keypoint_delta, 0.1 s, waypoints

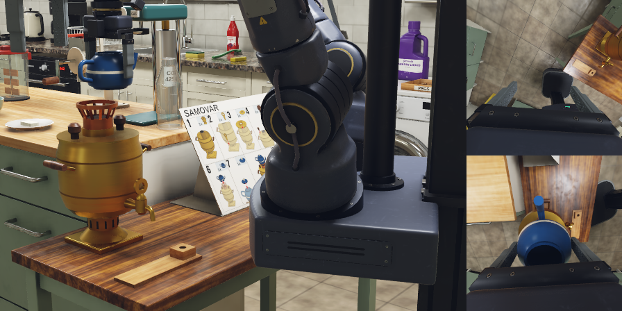R -275 176 1554, 0 100 1, 79 0 -61, 106. L -289 75 1057, 0 100 0, 27 0 96, 110. Base. Camera 1289, 0 23 97, 100 0 0

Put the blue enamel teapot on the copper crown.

R471515479511500497489500502 L500500500 B500501500
